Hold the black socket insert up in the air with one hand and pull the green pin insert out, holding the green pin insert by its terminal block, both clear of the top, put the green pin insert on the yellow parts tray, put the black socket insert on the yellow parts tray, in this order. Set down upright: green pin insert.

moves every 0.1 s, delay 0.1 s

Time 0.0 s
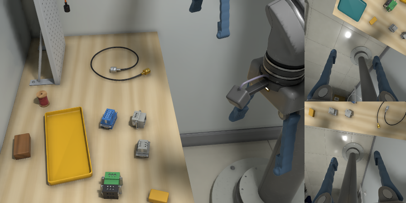C543 R535613442500600500461500592124e517562522 L547624352500600500461500592124e616573307

hold
L497502500
L492505501500501501494
L481511503500504503500
L469519505499506505488
L457526507499508506500
L449531508498509507494
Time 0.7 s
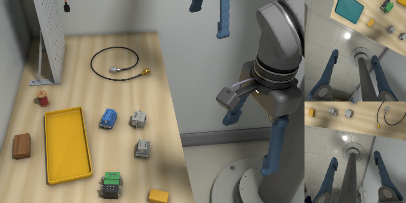C543 R535613442500600500461500592124e517562522 L542627353497600500464499593112e613576308

L444534509498510509500
L441535509498511509494e471539527
L440535509498511510500
L440536509498511510494
L441536509498511510500
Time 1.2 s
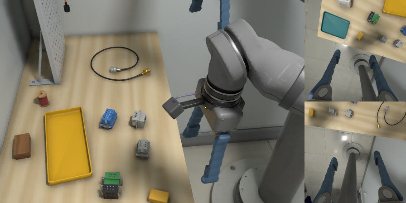C543 R535613442500600500461500592124e517562522 L519640356487599499478498598100e600590319

L441536509498511510494
L440536509498511510500
L440536509498511510496
L442534509498510510500
L447531508498510510500
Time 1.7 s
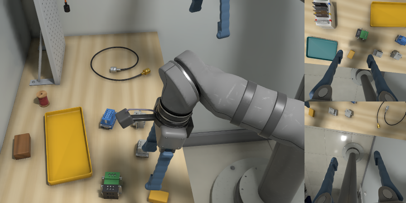C543 R535613442500600500461500592124e517562522 L494656361476597501494498600084e589601333

L457525507498508509500
L469518504498506507500
L480510502
L490505501499502503497
hold
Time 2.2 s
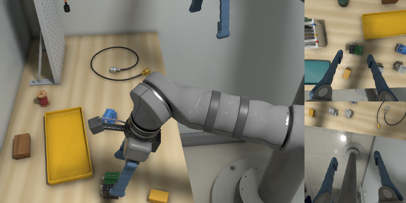C543 R535613442500600500461500592124e517562522 L478666364467594502505499600084e581604345

L499500500
hold
hold
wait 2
L498505500
L496512500500499500491
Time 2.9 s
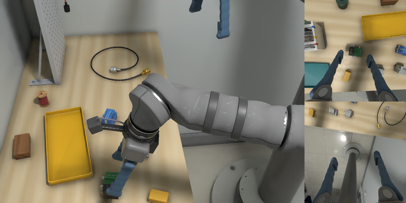C543 R535613442500600500461500592124e517562522 L477666364466594502506500600081e581604346

L493523501
L491530502500499500490
L491530502
L493523501
L496514500
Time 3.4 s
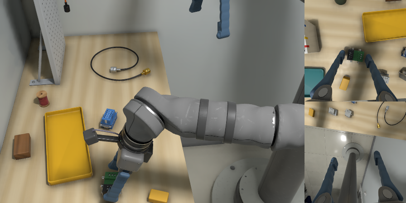C543 R535613442500600500461500592124e517562522 L474675364466594502505499600071e579606351

hold
hold
L500501500500500500460
L500500500500500500460
L500500500500500500460
hold
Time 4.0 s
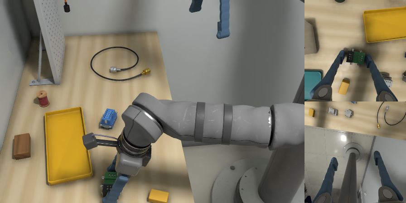C543 R535613442500600500461500592124e517562522 L473678364466594502505500600071e578607354

L500500500500500500460
L500500500500500500460
L500500500500500500460
L500500500500500500460
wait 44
L500494500500498500500
L501489500500496500500
L502487500500490500500
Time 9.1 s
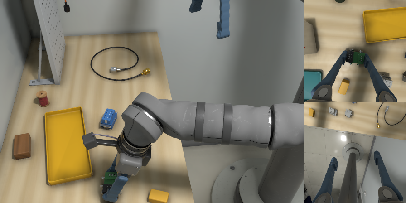C543 R535613442500600500461500592124e517562522 L473678364466594502504500600054e578607354

L503489500500484500500
L504494501500480500500
L504497501500478500500
L505499501500477500500
L505499501500476500500
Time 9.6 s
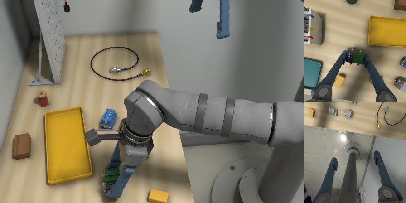C543 R535613442500600500461500592124e517562522 L474674364466594494483500598054e578607353

L505500501500476500500
L505500501500477500500e495498508
L505500501500477500500
L505500501500477500500
L505503501500477500500
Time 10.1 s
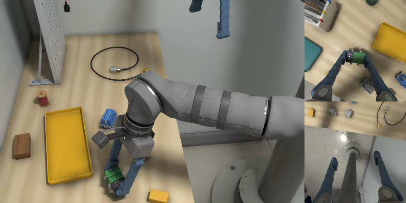C543 R535613442500600500461500592124e517562522 L476674365470594483451500587054e577607356

L505506501499479500500
L504510501499485500500
L502512501500491500500
L501509500
hold
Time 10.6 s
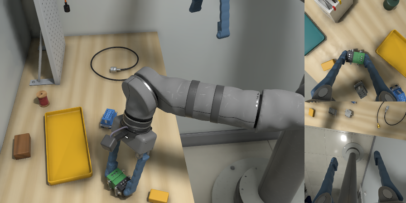C543 R535613442500600500461500592124e517562522 L478677365475594476430500572054e575608361

L500501500500500500500
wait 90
L500500500500500500535
hold
hold
hold
hold
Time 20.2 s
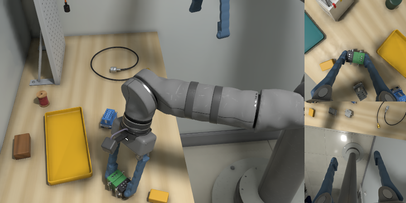C543 R535613442500600500461500592124e517562522 L478678365476594476429500570056e575608362

hold
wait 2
L500500500500501500500
L500499500500503501500
L500497500500508502500
L500495500500513504500
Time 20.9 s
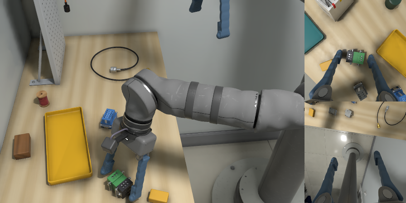C543 R535613442500600500461500592124e517562522 L478678365475594476430500571089e575608361

L500493500500518505500
L500492500500521505500
L501492500500522505497
L501493501500523506497
L502494501500523506500e519502473
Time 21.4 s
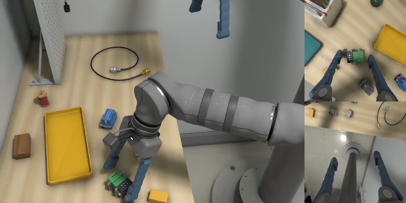C543 R535613442500600500461500592124e517562522 L478675365464592483449496586089e581611352

L502495501500523506500
L502495500500523506500
L503496500501523506500
L503496499501523506497
L504496499501523506500
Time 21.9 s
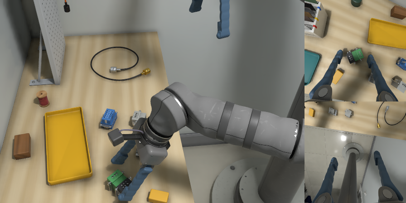C543 R535613442500600500461500592124e517562522 L479673365454589495477494597086e589612341

L504497499500523506500
L504498498500523506500
L504498498500523506496
L504498497500523506500
L504499496500523507500
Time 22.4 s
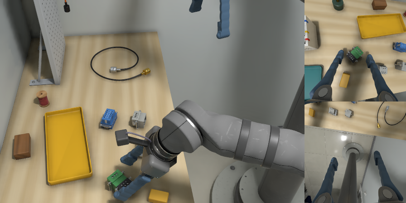C543 R535613442500600500461500592124e517562522 L481672365448584514515493599079e596612335

L504500496500523507500
L503500496500523506496
L503499496500523506500
L502499495500522506500
L502500494500522506500
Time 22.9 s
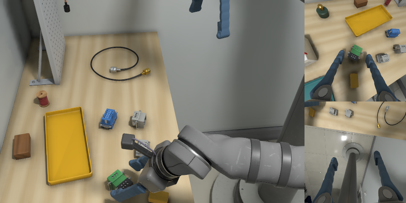C543 R535613442500600500461500592124e517562522 L482672363448580530544495590075e599613332

L501501495500520505500
L501500497500517505500
L500499498500511504497
L501500499500506502500
L500500500
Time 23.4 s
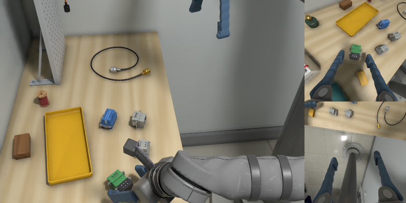C543 R535613442500600500461500592124e517562522 L483672361452576545569500573075e597613334

hold
hold
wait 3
L499503501
L497507502500500500494
L495513504
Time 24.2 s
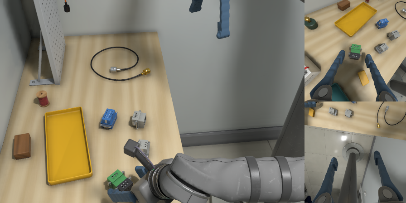C543 R535613442500600500461500592124e517562522 L483672361453575546570500571072e596613334

L493517505
L493516506
L493512505500500500500
L496506503
hold
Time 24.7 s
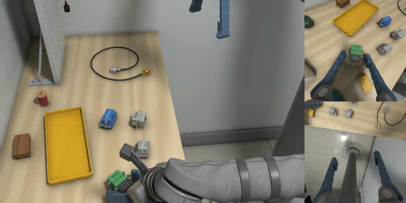C543 R535613442500600500461500592124e517562522 L480677363453575546570500571066e593614339

hold
L500501500500500500460
L500501500500500500460
L500500500500500500460
L500500500
hold
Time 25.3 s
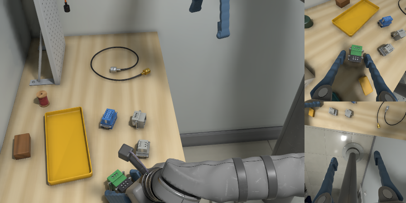C543 R535613442500600500461500592124e517562522 L480678364453575546570500571066e592614340

hold
hold
hold
L500500500500500500460
L500500500500500500490
L500500500500500500490
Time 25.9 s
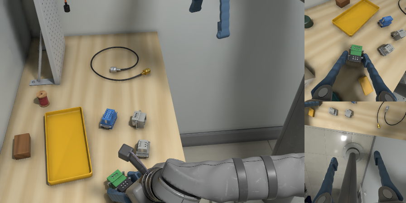C543 R535613442500600500461500592124e517562522 L480678364453575546570500571050e592614340

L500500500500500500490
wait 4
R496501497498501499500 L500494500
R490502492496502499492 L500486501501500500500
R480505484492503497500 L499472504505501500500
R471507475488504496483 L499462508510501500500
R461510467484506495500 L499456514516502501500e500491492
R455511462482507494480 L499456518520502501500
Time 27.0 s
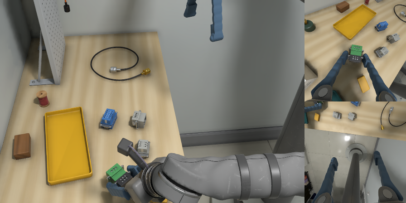C543 R529614437503600492464508593119e517565523 L480671365453573550571497571050e593613338

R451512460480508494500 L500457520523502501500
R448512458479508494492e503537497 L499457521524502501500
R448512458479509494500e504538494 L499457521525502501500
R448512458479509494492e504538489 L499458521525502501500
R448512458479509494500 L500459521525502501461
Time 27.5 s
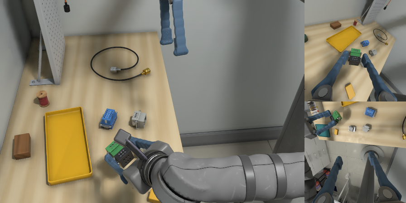C543 R512618422509594468474533591091e518579523 L479654372454556569572478566048e592611338

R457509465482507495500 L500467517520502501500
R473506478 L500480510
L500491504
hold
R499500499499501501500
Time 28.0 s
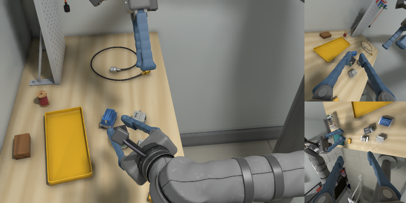C543 R494622409513583446486555582083e519589518 L479641379455535583574462556013e590612340

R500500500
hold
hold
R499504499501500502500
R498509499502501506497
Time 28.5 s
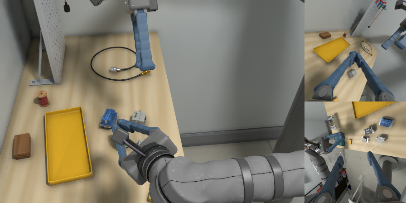C543 R494622409511583445486556582083e519589518 L479640379455534583574462556000e590612340

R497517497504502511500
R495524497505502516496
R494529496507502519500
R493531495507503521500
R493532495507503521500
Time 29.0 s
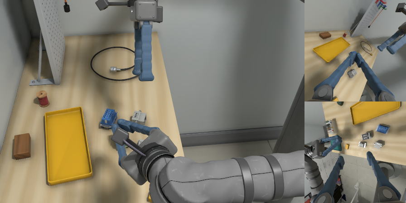C543 R492629408497587450480548585079e520590518 L479640379455534583574462556000e590612340

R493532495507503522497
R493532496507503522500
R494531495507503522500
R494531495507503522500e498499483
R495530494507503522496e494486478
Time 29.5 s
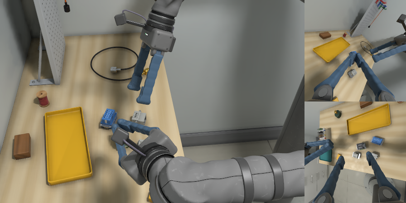C543 R490642406470587460472532590076e520592514 L479640379455534583574462556000e590612340

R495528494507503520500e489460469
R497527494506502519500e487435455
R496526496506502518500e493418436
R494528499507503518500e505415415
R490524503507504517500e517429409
